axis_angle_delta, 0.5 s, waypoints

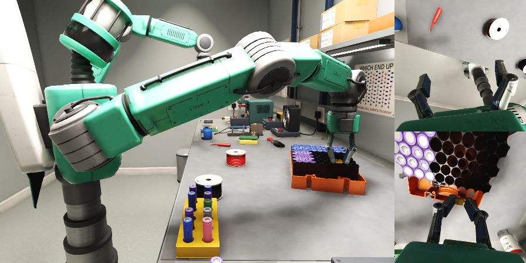R 682 -369 91, 0 0 -100, 70 -72 0, 20. L 524 145 260, 0 0 -100, 0 -100 0, 116. Base. Camera 1 -796 328, 44 87 -20, 89 -46 -3

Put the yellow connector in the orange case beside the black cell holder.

right position: 0.0 0.1 -5.8; gripper: 1.3
left position: 0.0 0.0 0.0; rotation: -0.95 0.05 -0.30 0.1
base: 0.0 0.0 0.0
